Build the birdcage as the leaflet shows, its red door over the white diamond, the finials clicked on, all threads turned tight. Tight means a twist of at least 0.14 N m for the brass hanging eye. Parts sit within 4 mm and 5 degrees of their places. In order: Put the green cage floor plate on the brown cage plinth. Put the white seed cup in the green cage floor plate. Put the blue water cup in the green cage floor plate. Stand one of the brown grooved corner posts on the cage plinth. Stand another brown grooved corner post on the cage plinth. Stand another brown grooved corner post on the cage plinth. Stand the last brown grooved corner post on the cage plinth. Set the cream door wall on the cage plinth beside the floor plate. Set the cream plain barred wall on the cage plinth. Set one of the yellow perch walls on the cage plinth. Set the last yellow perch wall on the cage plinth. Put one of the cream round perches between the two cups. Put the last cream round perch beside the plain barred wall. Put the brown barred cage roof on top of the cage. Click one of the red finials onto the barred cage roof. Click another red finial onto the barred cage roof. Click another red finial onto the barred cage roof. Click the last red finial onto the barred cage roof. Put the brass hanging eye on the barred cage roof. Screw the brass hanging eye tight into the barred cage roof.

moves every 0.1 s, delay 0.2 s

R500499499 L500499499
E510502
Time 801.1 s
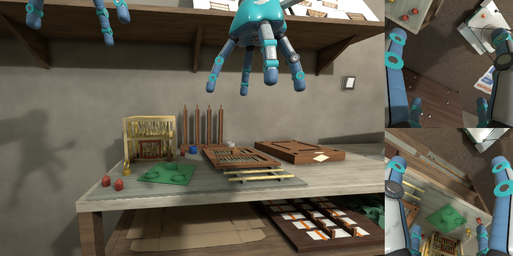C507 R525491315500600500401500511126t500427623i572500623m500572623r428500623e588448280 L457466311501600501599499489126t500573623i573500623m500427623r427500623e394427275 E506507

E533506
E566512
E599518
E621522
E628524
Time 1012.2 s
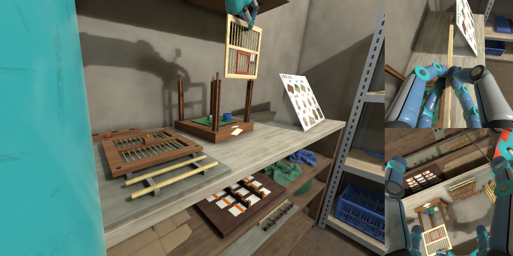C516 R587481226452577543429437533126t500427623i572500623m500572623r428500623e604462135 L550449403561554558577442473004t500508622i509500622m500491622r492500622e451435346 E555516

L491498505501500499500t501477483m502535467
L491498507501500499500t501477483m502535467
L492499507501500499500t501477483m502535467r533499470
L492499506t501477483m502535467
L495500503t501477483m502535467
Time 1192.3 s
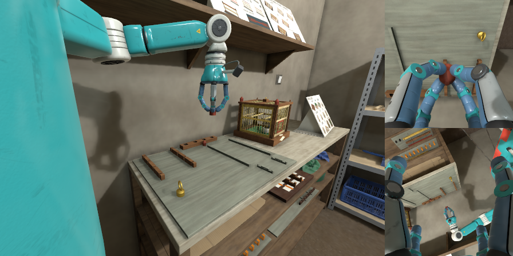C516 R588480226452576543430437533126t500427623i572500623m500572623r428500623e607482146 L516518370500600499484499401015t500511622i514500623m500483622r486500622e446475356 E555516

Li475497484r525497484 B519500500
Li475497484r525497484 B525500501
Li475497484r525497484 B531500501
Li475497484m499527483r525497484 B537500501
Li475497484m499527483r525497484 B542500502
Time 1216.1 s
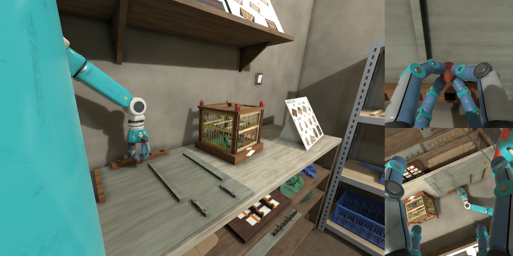C516 R588480226452576543430437533126t500427623i572500623m500572623r428500623e608482146 L445571392500600500483500401015t500513622i515500623m500485623r486500623e411474345 E555516

L536469498500497500500
L538466495
L539466492
L539467490
L538467489
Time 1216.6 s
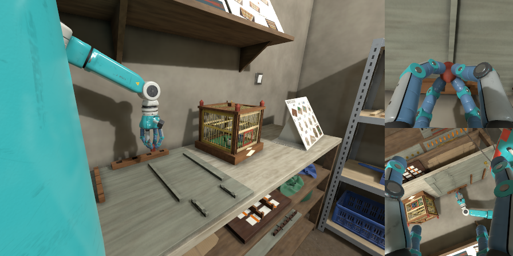C516 R588480226452576543430437533126t500427623i572500623m500572623r428500623e607482146 L464555391500600500487500401015t500513622i515500623m500485623r486500623e415472347 E555516

L538467488
L537467486
L537467484
L536468483500500501500
L536468482
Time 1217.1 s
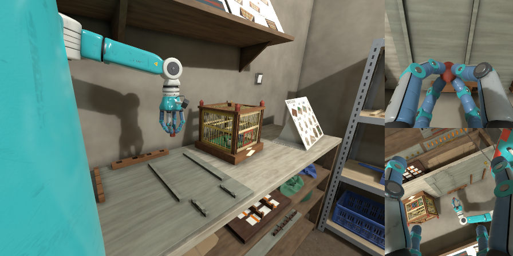C516 R588480226452576543430437533126t500427623i572500623m500572623r428500623e607482146 L483539385500600500487500401015t500513622i515500623m500485623r486500623e421472350 E555516

L536468481
L535468481
L532470482
L527475485
L520481489
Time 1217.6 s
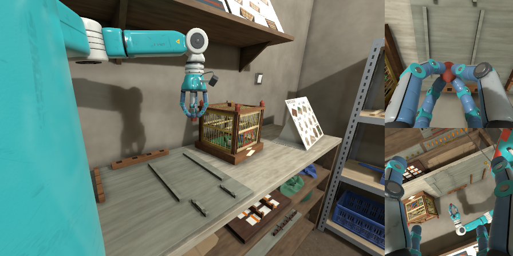C516 R588480226452577543430437533126t500427623i572500623m500572623r428500623e607482146 L505521374499600500488500401015t500513622i515500623m500485623r486500623e437475355 E555516

L510490494
hold
L499499499
hold
hold
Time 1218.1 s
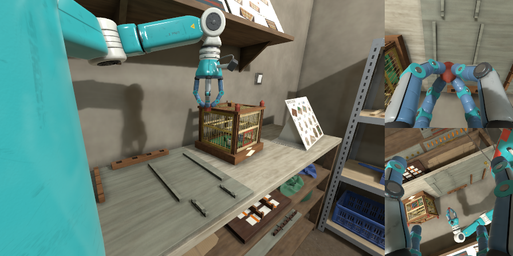C516 R588480226452576543430437533126t500427623i572500623m500572623r428500623e607482146 L512515370499600500488500401014t500513622i515500623m500485623r486500623e443475356 E555516

B504500500
Li473499483m500527482r528499481 B512500500
B520500500
L502500501500500500500 B528500500
B536500500
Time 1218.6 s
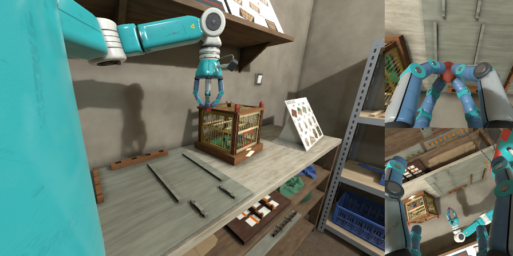C515 R588480226452577543430437533126t500427623i572500623m500572623r428500623e609482147 L512514370500600500488500401014t500513622i515500623m500485623r486500623e444475357 E555516

B543500500
B550500500
Li473499483r528499482 B556500500
Li473499483r528499482 B561500501
Li473499483r528499482 B565500501
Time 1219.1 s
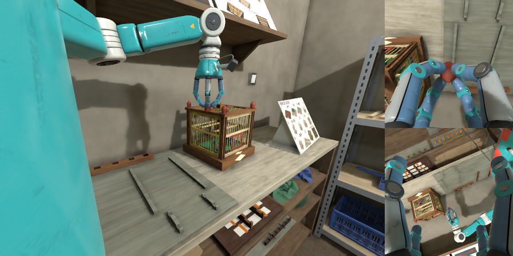C516 R588480226452577543430437533126t500427623i572500623m500572623r428500623e610482148 L512514370500600500488500401014t500513622i515500623m500485623r486500623e445475358 E555516

Li473499483r528499481 B568500501
L500499500i473499483r528499481 B569500501
Li473499483r528499481 B570500501
Li473499483r528499481 B570500501
Li473499483r528499481 B568500501
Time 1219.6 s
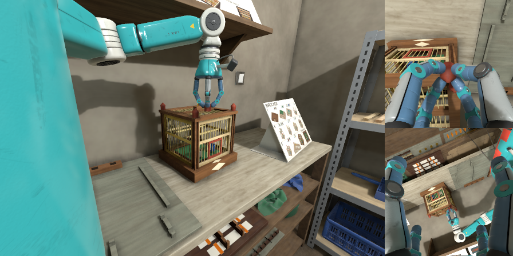C516 R588480226452576543430437533126t500427623i572500623m500572623r428500623e610482148 L512515370500600500488500401014t500513622i515500623m500485623r486500623e446475358 E555516

Li473498483r528499481 B565500501
Li473498483r528498481 B562500501
Li473498483r528498481 B558501501
Li473498483r528498481 B552501501
Li473498483r528498481 B545501498
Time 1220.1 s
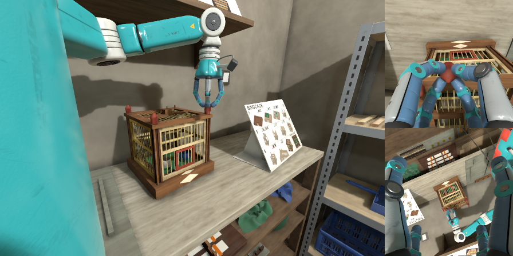C516 R588480226452576543430437533126t500427623i572500623m500572623r428500623e610482148 L512515370500600500488500401014t500513622i515500623m500485623r486500623e444475357 E555516

Li473498483r528498481 B539501497
Li473498483r528498481 B531501497
Li473498483r528498481 B522500497
Li473498483r528498481 B515500497
Li473498483r528498481
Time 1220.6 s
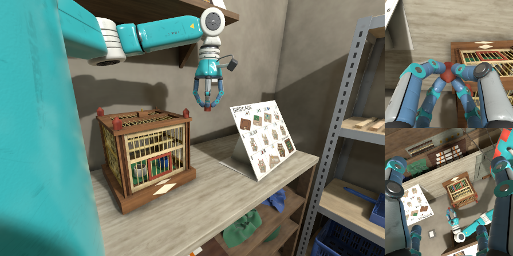C516 R588480226452576543430437533126t500427623i572500623m500572623r428500623e607482145 L512515370499600500488500401014t500513622i515500623m500485623r486500623e442475355 E555516

Li473498483m500527481r528498481
Li473498483r528498481
Li473498483r528498481
Li473498483r528498481
Li473498483r528498481
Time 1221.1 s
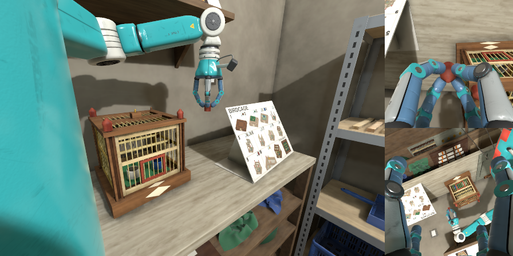C516 R588480226452577543430437533126t500427623i572500623m500572623r428500623e608482146 L512514370500600500488500401014t500514622i515500623m500485623r486500623e443475356 E555516

Li473498483r528498481
Li473498483r528498481
Li473498483r528498481
Li473498483r528498481
L498499501i473498483r528498481
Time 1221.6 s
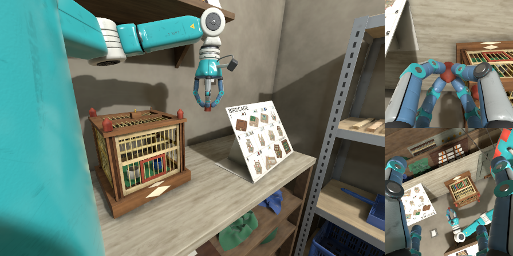C516 R588480226452576543430437533126t500427623i572500623m500572623r428500623e608482146 L512515370500600500488500401014t500514622i515500623m500485623r486500623e443475356 E555516

L490499508500496500500i473498483r528498481
L482500518500493500500i473498483r528498481
L474501527500490499500i473498483r528498481
L469501532500488499500i473498483r528498481
L467501534501487500500i473498483r528498481
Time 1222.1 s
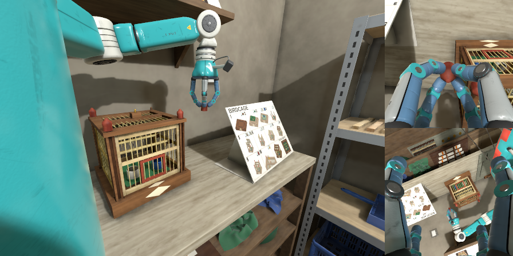C516 R588480226452576543430437533126t500427623i572500623m500572623r428500623e607482146 L508515374500600500493500400014t500514622i515500623m500485623r486500623e440474355 E555516

L466501534501487500500i473498483r528498481
L465500533500486500500i473498483r528498481
L464499533500486500500i473498483r528498481
L463498532501487500500i473498483r528498481
L462497530501486500500i473498483r528498481
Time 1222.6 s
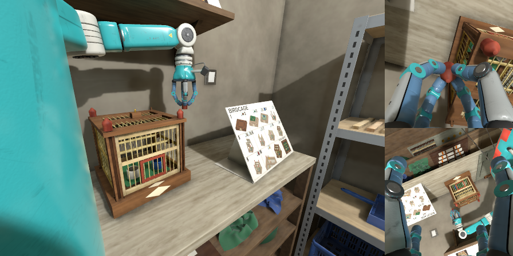C516 R588480226452576543430437533126t500427623i572500623m500572623r428500623e607482146 L488516395500600500520500402014t500514622i515500623m500485623r486500623e429471353 E555516

L461498528500486500500i473498483r528498481
L459498526500486500500i473498483r528498481
L459499522500487500500i473498483r528498481
L460499518501488500500i473497483r528498481
L466499514501490500500i473497484r528498481
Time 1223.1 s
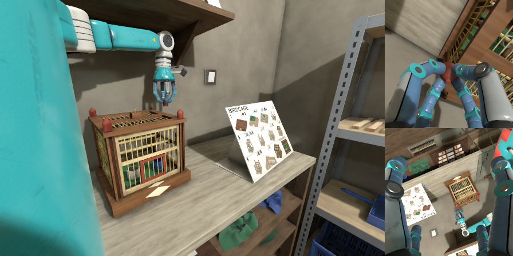C516 R588480226452576543430437533126t500427623i572500623m500572623r428500623e607482146 L469516409501600500543500410014t500514622i515500623m500485623r486500623e426469351 E555516

L475499510500492500500i473497484r528497481
L487499505i473497484r528497481
Li473497483r528497481
L499499500i473497483r528497481
Li473497483r528497481
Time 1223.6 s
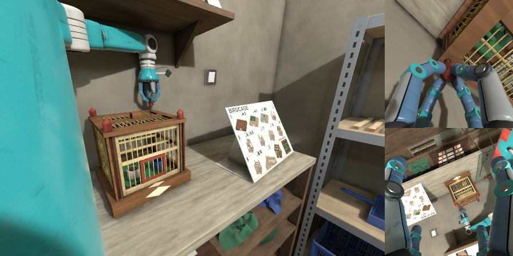C516 R588480226452576543430437533126t500427623i572500623m500572623r428500623e607482146 L454516416501600500557499418014t500514622i515500623m500485623r486500623e424469350 E555516

Li473497483r528497481
L500501500i473497483r528497481
L500503501501500501500i473497483r528497481
L499505501i473497483r528497482
L499505500500500500500i473497483r528497482
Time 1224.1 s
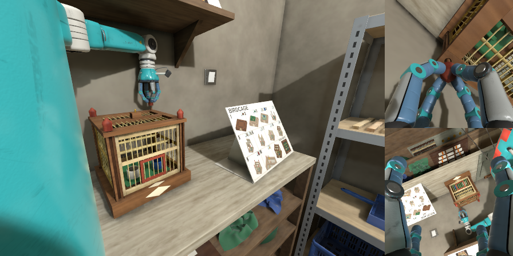C516 R588480226452576543430437533126t500427623i572500623m500572623r428500623e607482146 L454516417501600500557500418014t500514622i515500623m500485623r486500623e424469350 E555516

L499505499i473497483r528497481
L499505499i473497483r528497481
L500503499i473497483r528497481
Li473497483r528497481
Li473497483r528497481
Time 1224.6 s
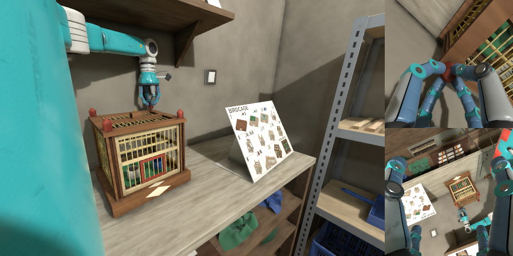C516 R588480226452576543430437533126t500427623i572500623m500572623r428500623e607482146 L454520417500600501557501418014t500514622i515500623m500485623r486500623e423470350 E555516

Li473497483r528497481
L499499500t500481488i469497479m500531476r532497477
L499503500t500476483i462498469m500537467r538498467
L499507500t500475481i461498467m500538465r539498465
L500509499i462498467r539498465
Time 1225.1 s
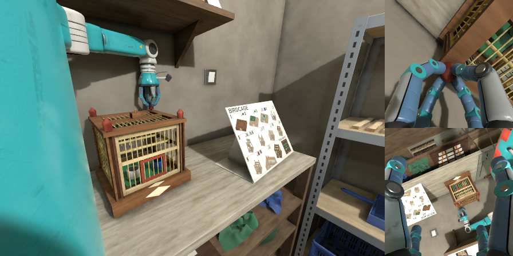C516 R588480226452576543430437533126t500427623i572500623m500572623r428500623e607482146 L454520417500600501557501418014t500513622i515500623m500486623r486500623e424470351 E555516

L500512499i462498467r539498465
Lt500475482i462498468r539498466
L499511501t500475481i461500466m500537468r539500465
hold
hold
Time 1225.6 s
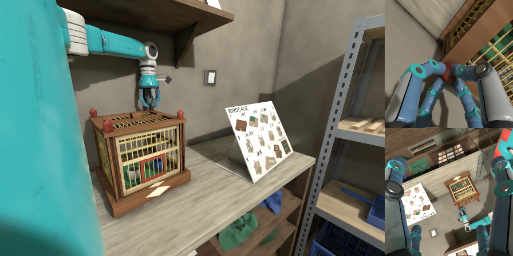C515 R588480226452576543430437533126t500427623i572500623m500572623r428500623e607482146 L454522417501600502557501418014t500513621i515500623m500486622r487500623e423471351 E555516

L500508500
L500504500
L499500501
L499497500
L500496500
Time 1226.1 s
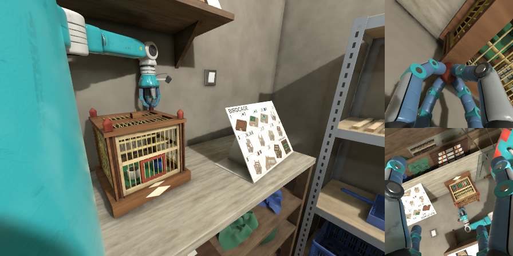C516 R588480226452576543430437533126t500427623i572500623m500572623r428500623e607482146 L454521417500600501557501418013t500513621i515500623m500486622r487500623e423470351 E555516

hold
hold
hold
L499498499t500486492i477500486m500522487r523500486
L499499499t500499500i499500500m500501500r501500500
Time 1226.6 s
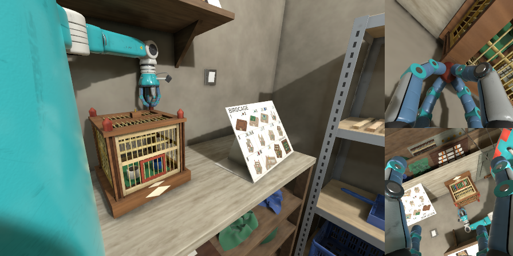C516 R588480226452576543430437533126t500427623i572500623m500572623r428500623e607482146 L454521417500600501557501418013t500513621i515500623m500486622r487500623e424470351 E555516

L499500499t500502500i501500500m500499500r499500500
L500498499t500502500i502500500m500498500r498500500
L502488498500499500500t500503499i503500499m500497499r497500499
L506478495500498500500t500508500i508500499m500492499r490500499
L519482485500494500500t500510501i510500500m500490500r488500500
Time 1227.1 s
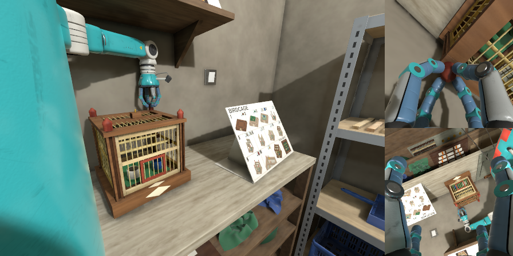C516 R588480226452576543430437533126t500427623i572500623m500572623r428500623e607482146 L454521417500600501557501418019t500516622i517500624m500483623r484500624e423470351 E555516

L533492474500490500500t500509501
L539498470500489500500t500505501r495500500
L541499469500488500500
L542498468500488500500
L541498468499488500500t500501500m500499500
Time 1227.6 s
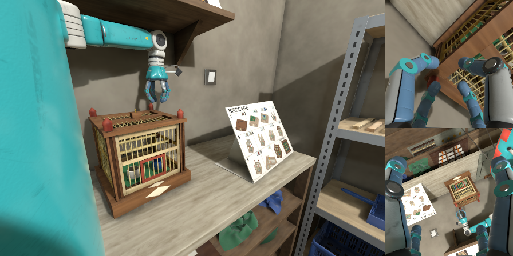C516 R588480226452576543430437533126t500427623i572500623m500572623r428500623e607482146 L467515407500600501567501426039t500526623i527500623m500474623r473500623e422467350 E555516

L541498469499488500500
L541498469500487500500
L541498468500487500500
L540498468500488500500
L538499469500488499500
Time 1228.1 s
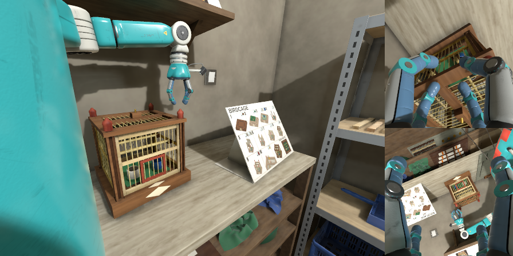C516 R588480226452577543430437533126t500427623i572500623m500572623r428500623e607482146 L492514388499600501584501445042t500528623i527500623m500472623r473500623e431471353 E555516

L535500469500489499500
L527501473500491500500
L518501479500493500500
L509500488500496500500
hold
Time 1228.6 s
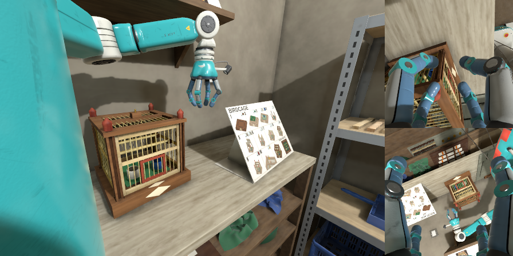C516 R588480226452576543430437533126t500427623i572500623m500572623r428500623e607482146 L510515373500600501592501461042t500528623i527500623m500472623r473500623e441475355 E555516

hold
L499499500
hold
B497500500
B492500500
